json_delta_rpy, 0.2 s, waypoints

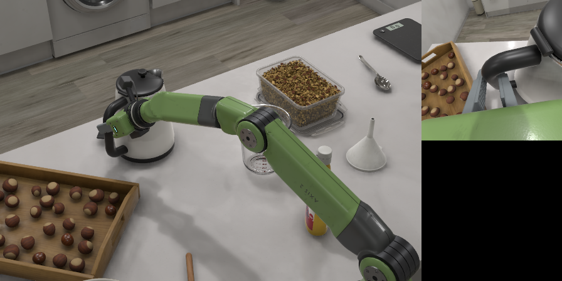R 743 124 127, 78 24 -57, 25 -97 -6, 22. Camera -441 752 1141, 61 -49 -63, -63 -78 -1

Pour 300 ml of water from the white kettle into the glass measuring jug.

{"arm": {"position": {"x": 0.0, "y": 0.0, "z": 8.0}, "rotation": {"roll": -0.4, "pitch": -0.2, "yaw": 0.0}, "grip": 0.00}}
